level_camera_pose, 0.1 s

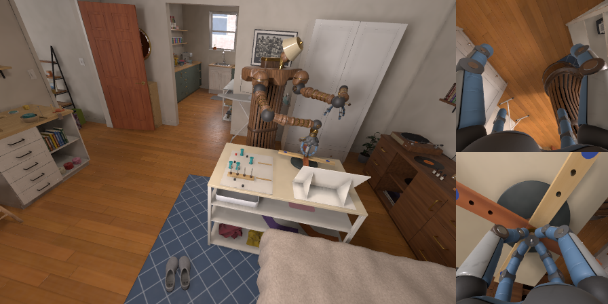R 764 878 1448, 0 100 -1, 55 1 84, 25, tips 0 -23 179, 22 -1 179, 0 22 178, -23 0 178. L 1246 711 2052, 0 100 0, 6 0 -100, 195, tips 0 110 179, 110 0 179, 0 -110 179, -110 0 179. Base. Camera 1790, 3 53 85, 100 -6 0
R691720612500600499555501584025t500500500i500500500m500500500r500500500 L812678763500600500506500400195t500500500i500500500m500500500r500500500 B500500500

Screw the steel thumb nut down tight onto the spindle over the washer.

R691720612500600500584500554011t500510495i486500493m501485492r513500493
